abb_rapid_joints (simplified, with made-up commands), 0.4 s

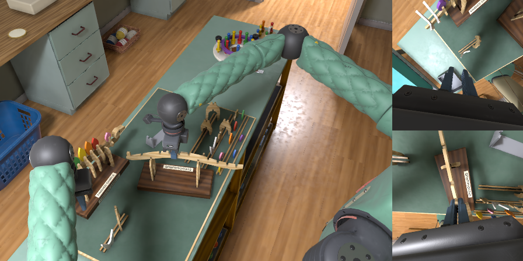R joints 96 9 -92 99 -86 87 50, 658 219 174, 1 1 -100, 64 -77 0, 5. L joints 101 82 -87 111 97 -103 3, 627 565 276, 0 0 -100, -46 -89 0, 20. Torso joints 563. Camera 77 653 1069, 50 -46 -73, -67 -74 0
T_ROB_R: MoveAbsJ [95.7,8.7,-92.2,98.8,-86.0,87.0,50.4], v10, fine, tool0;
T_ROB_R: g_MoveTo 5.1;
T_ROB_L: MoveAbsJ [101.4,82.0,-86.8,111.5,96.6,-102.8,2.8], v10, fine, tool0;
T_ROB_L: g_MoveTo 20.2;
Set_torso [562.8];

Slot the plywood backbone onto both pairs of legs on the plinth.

T_ROB_R: MoveAbsJ [95.0,8.5,-92.7,98.2,-86.1,86.9,50.2], v30, fine, tool0;
T_ROB_R: g_MoveTo 0.0;
T_ROB_L: MoveAbsJ [101.4,81.9,-86.8,111.3,96.6,-102.8,2.7], v10, fine, tool0;
